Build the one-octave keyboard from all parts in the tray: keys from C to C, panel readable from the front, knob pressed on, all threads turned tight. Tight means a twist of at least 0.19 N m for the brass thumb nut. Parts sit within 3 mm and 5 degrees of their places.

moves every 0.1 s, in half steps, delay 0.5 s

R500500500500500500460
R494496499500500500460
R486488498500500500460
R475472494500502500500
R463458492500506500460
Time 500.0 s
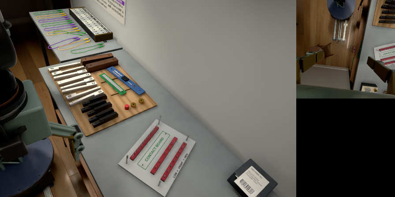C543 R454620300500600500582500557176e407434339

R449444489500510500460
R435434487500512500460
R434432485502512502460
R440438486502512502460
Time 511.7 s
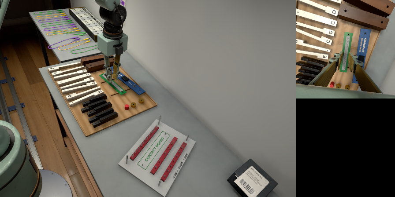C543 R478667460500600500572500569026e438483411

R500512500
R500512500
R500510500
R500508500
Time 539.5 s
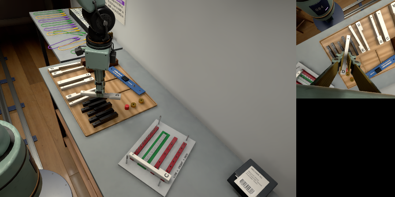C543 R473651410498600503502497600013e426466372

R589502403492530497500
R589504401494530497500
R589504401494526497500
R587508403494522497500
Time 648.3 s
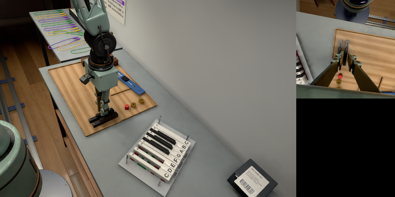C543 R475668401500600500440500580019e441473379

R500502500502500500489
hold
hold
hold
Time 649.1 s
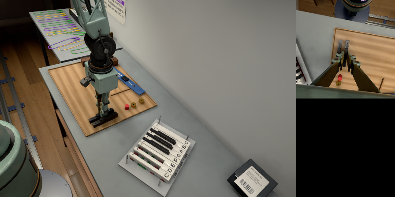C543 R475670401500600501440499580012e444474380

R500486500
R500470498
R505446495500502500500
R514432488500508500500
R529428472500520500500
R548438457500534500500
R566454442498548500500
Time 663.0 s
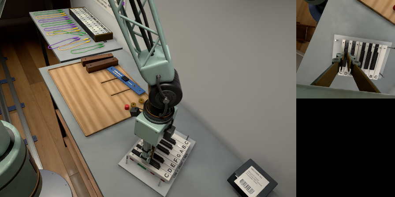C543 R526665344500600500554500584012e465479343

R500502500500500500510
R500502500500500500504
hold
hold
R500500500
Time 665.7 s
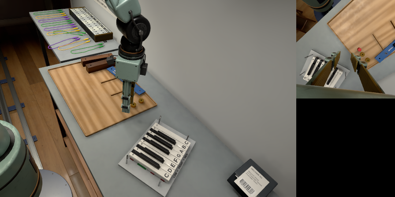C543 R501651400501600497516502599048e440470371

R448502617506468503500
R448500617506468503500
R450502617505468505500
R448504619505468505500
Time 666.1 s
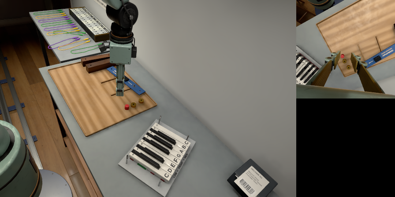C543 R491651425502600497492503600048e435471384

R450504617506468503500
R448504617506472503500
R450506615506478503500
R453514610506484503500
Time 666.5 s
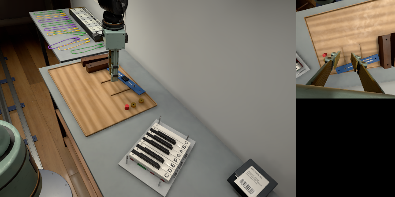C543 R480651449502600497469503595048e430474396

R457520600504490503500
R466528580504494503500
R476534557
R487534530
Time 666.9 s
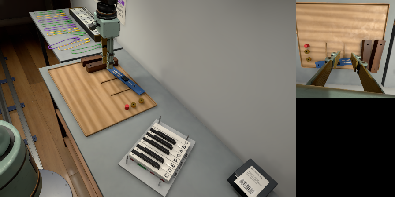C543 R469651474501600498449503586048e426478410

R496528512
R500516502
R502506500504500501500
hold
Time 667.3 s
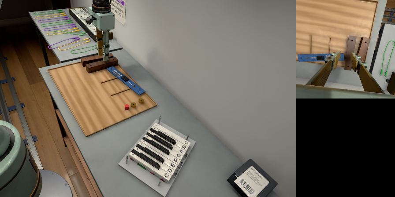C543 R461655494501600497442503581048e423485423

hold
R500506500
R500512500
R500520500
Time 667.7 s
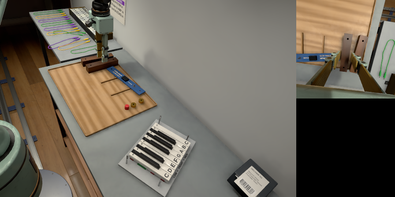C543 R459661498500600499441501581048e424488428

R500522500
R500522500
R500520500
R500514500
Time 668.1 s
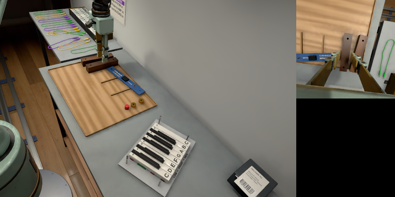C543 R459661498500600500441500581048e425488428

R500508500
hold
R500502500502500500480
hold
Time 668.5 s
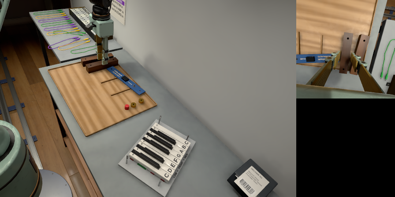C543 R459665498500600500441500581048e426490430

hold
hold
hold
hold
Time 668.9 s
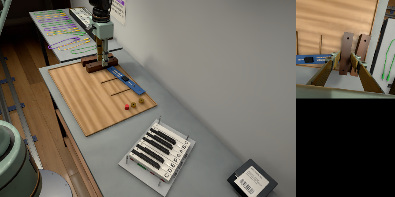C543 R459667498500600500441500581048e426491431

hold
hold
R500486500
R500468498
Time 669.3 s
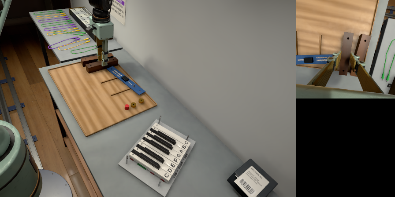C543 R459667498500600501441499581038e427491431

R501442492
R505424485498502500500
R511416469498506500500
R518422452500508500500
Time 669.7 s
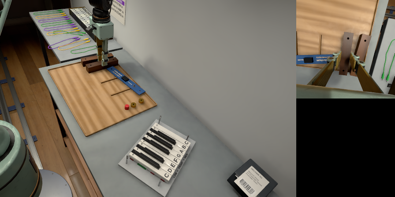C543 R459667498500600501441499581037e427491431

R528436430500512502500
R535448413498516502500
R539466399496520501500
R542480392496524499500
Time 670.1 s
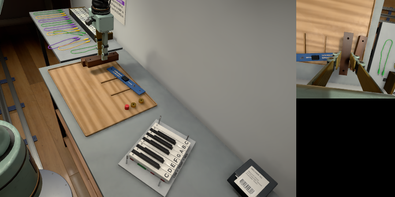C543 R460654496500600501442500582037e424486424

R545492386496528499500
R544498384496528499500
R544500384496528499500
R543500386494528499500
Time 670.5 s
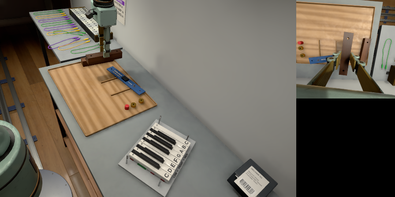C543 R466641480500600502451498587037e422476408

R546500384494528499500
R545502386494528499500
R546502384494528497500
R544502384494528497500
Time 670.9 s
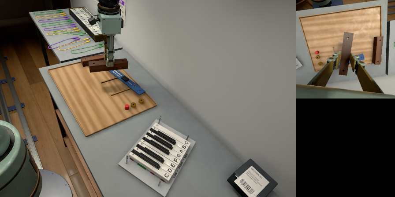C543 R475640456499600503469497595037e423471393

R544500384494528499500
R546500384494528499500
R546500384492528499500
R546500384492530497500
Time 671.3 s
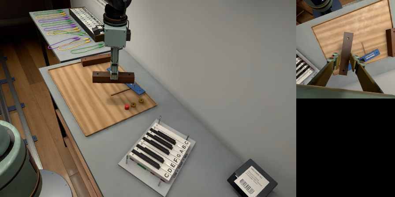C543 R484640432499600503489497599037e425467380

R545500386492528497500
R546502384494528499500
R546502384494528499500
R546500384494528499500
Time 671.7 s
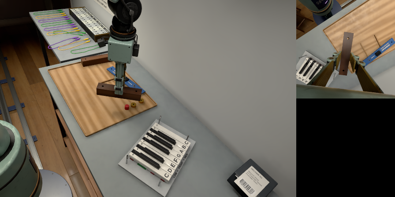C543 R494640408499600503509497600037e428466369

R546500384492528499500
R546502384492526499500
R546504384492520499500
R545506386494516497500
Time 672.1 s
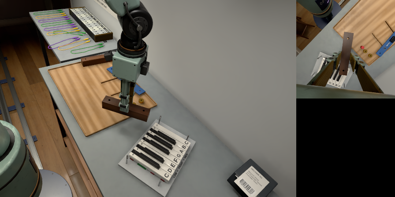C543 R503640384499600503530497595037e431465359

R542512393494512497500
R536520405494508499500
R528530428
R523536449
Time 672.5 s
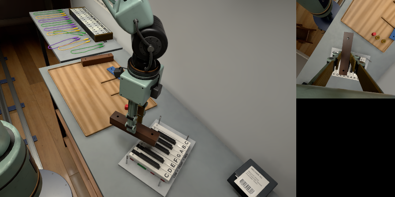C543 R512640359499600503548498588037e436466349

R513534474
R506526491
R500514500
hold
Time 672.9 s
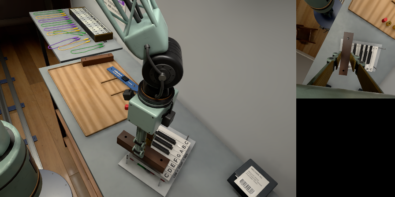C543 R520643338499600503554498584037e443468340

hold
R500500500
hold
R500502500
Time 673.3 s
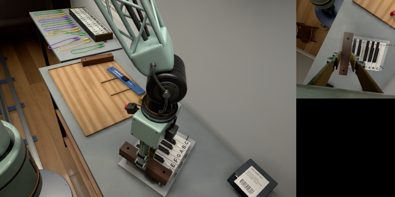C543 R522649333500600500554500584037e450471337

R502504500
R502508500
R500510500
R500510500
R500508500
R500508500
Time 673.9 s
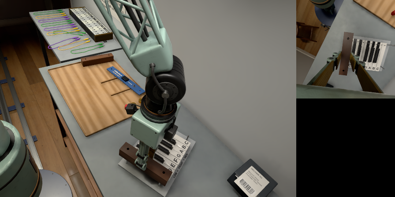C543 R522649333500600500554500584037e450472337

R500510500
R500510500
R500510500
R500510500
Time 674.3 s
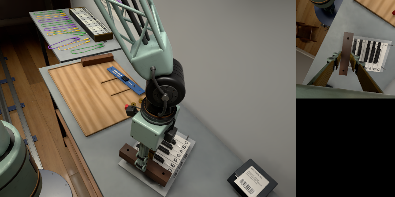C543 R523652333500600500554500584037e452473337

R500510500
R498510500
R500510500
R500510500
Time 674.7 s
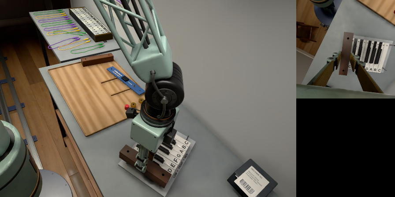C543 R523654333500600500554500584037e454473337

R500510500
R500510500
R500510500
R500508500
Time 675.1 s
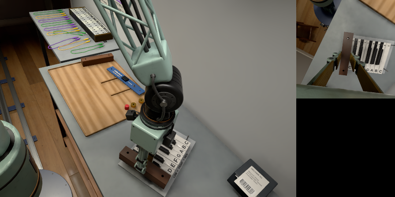C543 R523656333500600500554500584037e456474337

R500508500
R500510500
R500510500
R500510500
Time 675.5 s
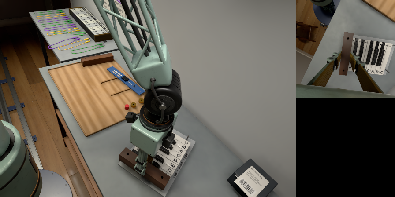C543 R523658333500600500554500584037e458475337

R500510500
R500510500
R500510500
R500508500
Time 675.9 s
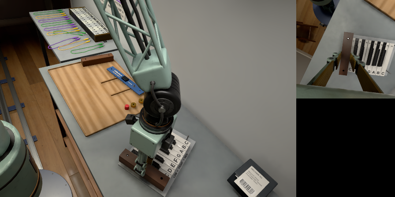C543 R523661333500600500554500584037e460476337

R500510500
R500510500
R500510500
hold
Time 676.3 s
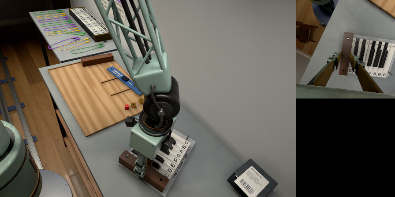C543 R523663333500600500554500584037e462478337

R500498500
hold
hold
hold
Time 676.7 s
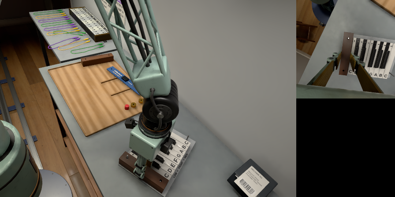C543 R523665333500600500554500584037e464479337

hold
R500500500
R500500500500500500510
R500500500500500500505
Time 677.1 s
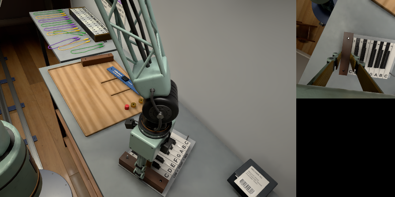C543 R523665333500600500554500584037e464479337

hold
hold
hold
hold
hold
